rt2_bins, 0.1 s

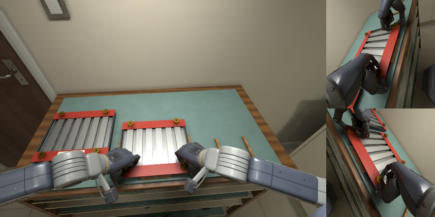R 352 -108 894, 1 0 -100, 85 53 1, 6, tips 19 33 106, 19 61 107, 6 45 63, -10 42 56, -22 42 51. L 346 102 894, -1 1 -100, -70 71 1, 22, tips 16 -21 106, 17 -72 107, 6 -43 74, -10 -40 66, -22 -39 60. Base. Camera 113 -7 1456, 69 -5 -72, -8 -100 0

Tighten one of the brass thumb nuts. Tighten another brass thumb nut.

0 128 128 128 128 128 128 255 128 128 128 128 128 128 128 128 128 128 128 128 128 128 128 128 128 128 127 128 155 198 128 128 128 128 128 128 128 128 128 128 128 128 128 128 128 128 128 128
